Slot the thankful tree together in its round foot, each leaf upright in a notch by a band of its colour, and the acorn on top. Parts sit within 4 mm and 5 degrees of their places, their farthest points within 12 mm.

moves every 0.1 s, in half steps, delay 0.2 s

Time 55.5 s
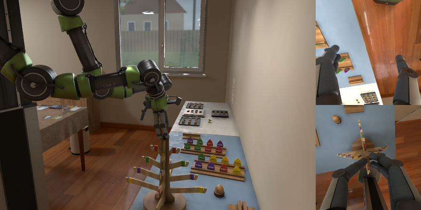C514 R510579459515597481469486406009t500487644i512513646m488513646e412527433 L495603577500600500415500553126t500575645i512426647m488426647e434546526

R498500498523566505500t500482501i500518500m500518500
R501500496527574508500
R501500496527574508500
R501502496525570508500
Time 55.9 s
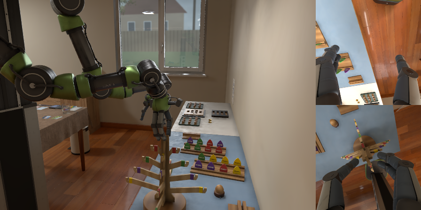C514 R510579459507599487443494418053t500464645i512534647m488534647e411527433 L495603577500600500415500553126t500575645i512426647m488426647e434546526

R498510498521558505500
R498522500516544503500
R496544499
R496564499504514501500
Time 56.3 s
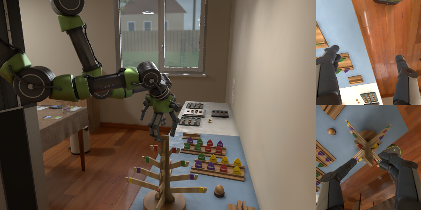C514 R510580459501600497420499439055t500463645i512536646m488536646e411528431 L495603577500600500415500553126t500575645i512426647m488426647e434546526

R496582499
R496588499
R496582499
R496570499
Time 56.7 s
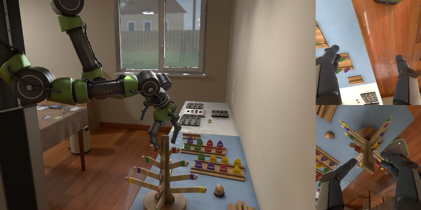C514 R510592459500600500415500447055t500463645i512536646m488536646e411528432 L495603577500600500415500553126t500575645i512426647m488426647e434546526

R496552499
R496540499
R496532499
R496528499
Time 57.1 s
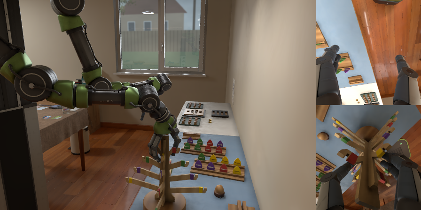C514 R510601459500600500415500447055t500463645i512536646m488536646e413527432 L495603577500600500415500553126t500575645i512426647m488426647e434546526

R496528499
R496526499
R496518499
hold
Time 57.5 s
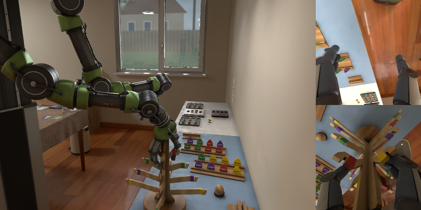C514 R511606459500600500415500447055t500463645i512536646m488536646e414525432 L494603577500600500415500553126t500575645i512426647m488426647e434546526

R494508499
hold
hold
hold
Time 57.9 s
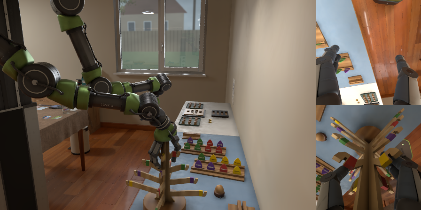C514 R511606459501600500415501447055t500463645i512536646m488536646e415525432 L494603577500600500415500553126t500575645i512426647m488426647e434546526

R494500499 L488498499
R496490499500500500500 L476498499
R496480499 L452500502
R496470499 L429500505
R496458499 L400500507
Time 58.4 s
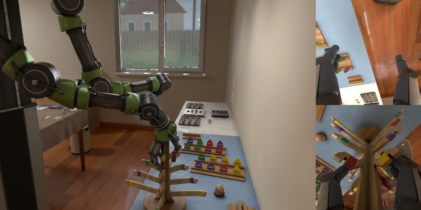C514 R511606459501600500415501447055t500463645i512536646m488536646e414525432 L493603577500600500415500553126t500575645i512426647m488426647e432547525

R496450499 L378498506
R494446501 L362492496
R496446499 L356482486
R496446499 L356470474
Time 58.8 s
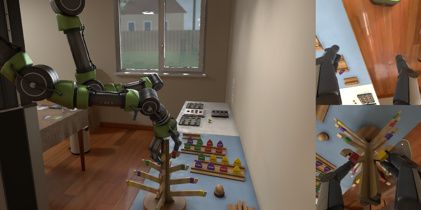C514 R511600459501600500415501447055t500463645i512536646m488536646e412527432 L479603578500600500415500553126t500575645i512426647m488426647e420550519

R498446500 L360460465
R498446500 L364452458
R498446500 L365446452
R496446499 L369444453
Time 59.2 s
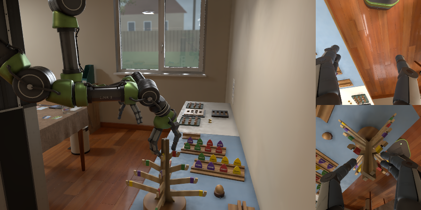C514 R511592459501600500415501447055t500463645i512536646m488536646e411528432 L457599574500600500415500553126t500575645i512426647m488426647e404550507

R496446499t500504500i500496500m500496500 L373446455
R496442499t500512500i500488500m500488500 L385454462
R497440497498500498500 L400462470
R499442494493498494500t500512500i500488500m500488500 L423474477
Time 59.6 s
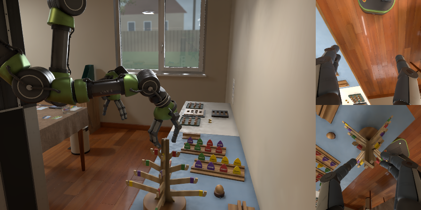C514 R511584459501600500415501447052t500465645i512534647m488534646e411528432 L437591567500600500415500553126t500575645i512426647m488426647e393547493

R499446487486496491500t500512500i500488500m500488500 L444482485
R501448476474494486500t500504499i500497499m500497499
R500452461467494480500t500514495i500488497m500489497
R500458445461492475500t500502500i500498500m500498500 L492498498
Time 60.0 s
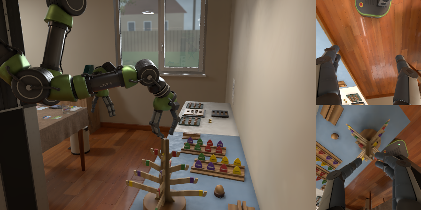C514 R511575458504600496416501446022t500480645i512520647m488520647e410529432 L426587564500600500415500553126t500575645i512426647m488426647e391544484

R499464432457492472500t500512496i500490497m500490497
R496472423455490472500t500497503i500501502m500501502
R495474421453490471500t500504499i500496499m500496499
R493476421455490474500t500512495i500489497m500490497
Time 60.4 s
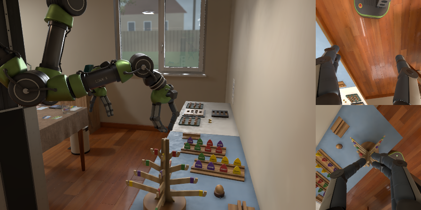C514 R512569449517596477419501442007t500489643i512513645m488513645e405533432 L425586564500600500415500553126t500575645i512426647m488426647e391544484

R492474425455490474500t500496502i500502501m500501501
R494472433460492477500t500493503
R494472443466494478500
R496474454475496484500
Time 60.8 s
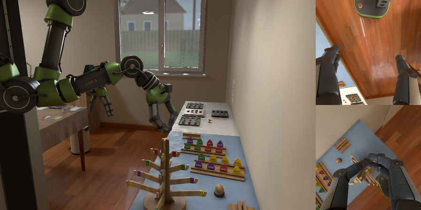C514 R512565437532584457422498438001t500492643i512509645m488510645e397537430 L424586563500600500415500553126t500575645i512426647m488426647e391544484

R496476462
R495484474
R497490485497500497500
hold
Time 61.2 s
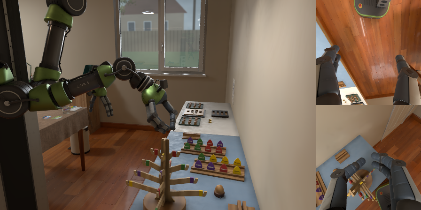C514 R512561430540575447423496436013t500484645i512515647m488514646e394539429 L424586563500600500415500553126t500575645i512426647m488426647e391544484

hold
hold
R496498501
hold
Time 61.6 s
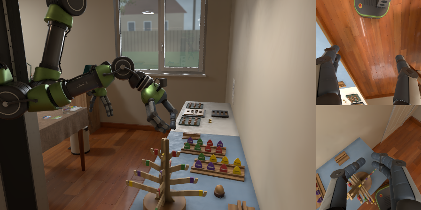C514 R512560428540574447423496436013t500484645i512515647m488514646e394539429 L425586563500600500415500553126t500575645i512426647m488426647e391544484

L494498499
hold
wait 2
L496500501
hold
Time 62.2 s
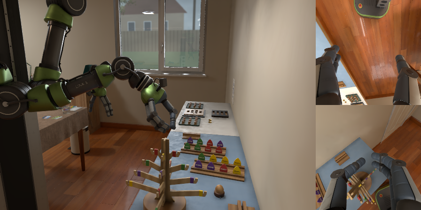C514 R512560428540574447423496436013t500484645i512515647m488514646e394540429 L424586563500600500415500553126t500575645i512426647m488426647e391544484

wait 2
B500502502
B500508507
B499517515
L499500504 B499527523
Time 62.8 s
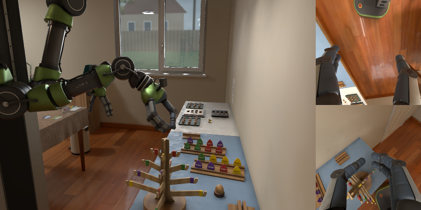C514 R512560430541574447423497436013t500484645i512515647m488514646e395540430 L424586564500600500415500553126t500575645i512426647m488426647e391544485

B498536530
B497544537
B496551543
B496556548
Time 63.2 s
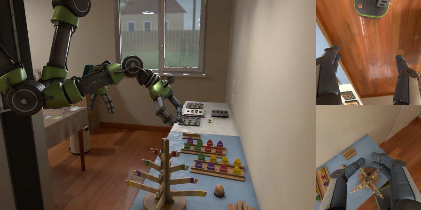C514 R522560454545574451429497430013t500484645i512515647m488514646e405539444 L423586581500600500411500546126t500575645i512426647m488426647e397544499

B496560552
B495563554
B495565556
B495564556
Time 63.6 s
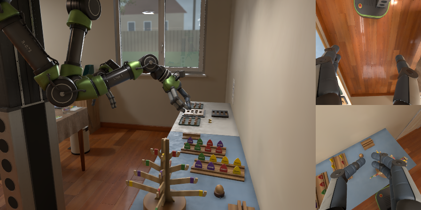C514 R535560499552574457440496420013t500484645i512515647m488514646e420540472 L418586610500600500405500532126t500575645i512426647m488426647e404544525

B495563555
B495560552
B496556548
B497550543
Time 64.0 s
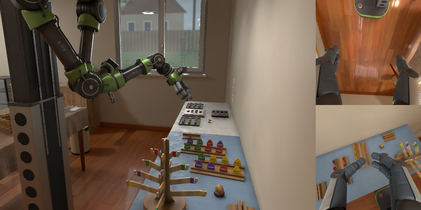C514 R541560549558574466453496412013t500484645i512515647m488514646e431540504 L408586641500600500402500517126t500575645i512426647m488426647e408544554

B497544537
B498536531
B498527524
B499518516
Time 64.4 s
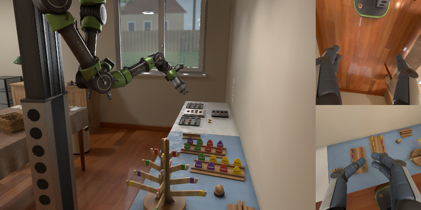C514 R540560588561574473464496407013t500484645i512515647m488514646e436540528 L397586663500600500400500505126t500575645i512426647m488426647e407544575

B500509507
hold
hold
hold
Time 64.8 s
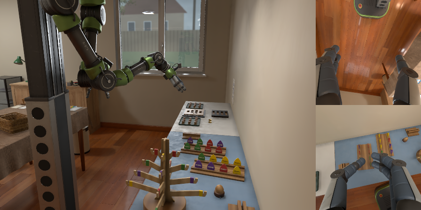C514 R539560594562574474465496406013t500484645i512515647m488514646e437540534 L395586666500600500400500503126t500575645i512426647m488426647e407543580

hold
hold
hold
hold
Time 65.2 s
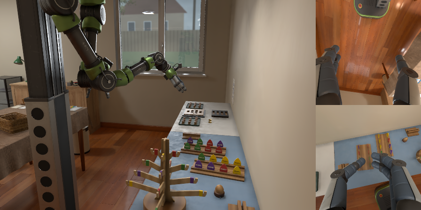C514 R539560593562574474465496406013t500484645i512515647m488514646e437540534 L395586666500600500400500504126t500575645i512426647m488426647e407544580

hold
hold
hold
R497504497 L498504498
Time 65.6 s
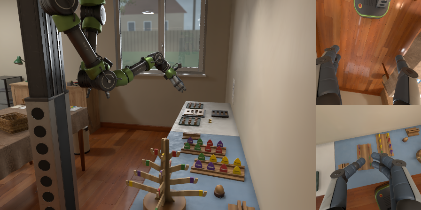C514 R539560594562574474465496406013t500484645i512515647m488514646e437540534 L395586666500600500400500504126t500575645i512426647m488426647e407544580

R496512499e500514500 L498514500e500516502
R496528501e500530500 L498528502e500530502
R498542500e502546500 L498544500e500546500
R498556500e500554500 L498556500e500554500
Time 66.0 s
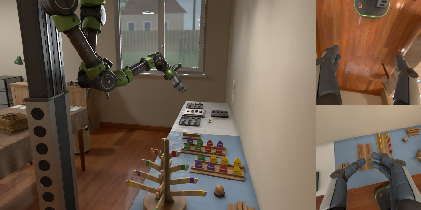C514 R539563594562574474465496406013t500484645i512515647m488514646e437541534 L395589666500600500400500504126t500575645i512426647m488426647e407545580

R498566498e500558500 L498566498e500556498
R498566498e498558498 L497566497e500558498
R498562498e500558500 L497562497e500558498
R498558498e500558500 L497558497e500558500
